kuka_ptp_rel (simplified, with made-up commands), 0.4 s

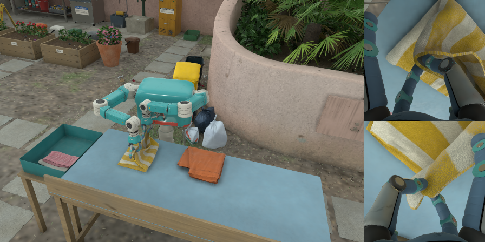R joints 88 43 -73 93 93 -88 -14, 506 -131 924, 0 4 -100, 14 99 4, 2, tips 0 -3 119, 76 0 122, 0 12 121, -75 0 122. L joints 108 9 -79 101 99 -80 14, 285 -103 929, 0 2 -100, 14 99 2, 0, tips 0 6 124, 76 0 122, 0 -8 125, -82 0 119. Torso joints 393. Base. Camera 1906 287 2095, -84 -7 -54, -12 99 5

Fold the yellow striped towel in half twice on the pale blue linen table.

R: PTP_REL {A1 -2.45, A2 2.33, A3 0.01, A4 1.67, A5 -0.89, A6 1.69, A7 -1.02}
R: GRIP(0.0)
L: PTP_REL {A1 -0.47, A2 -3.73, A3 -1.15, A4 -4.13, A5 -0.75, A6 0.22, A7 -0.75}
L: GRIP(0.0)
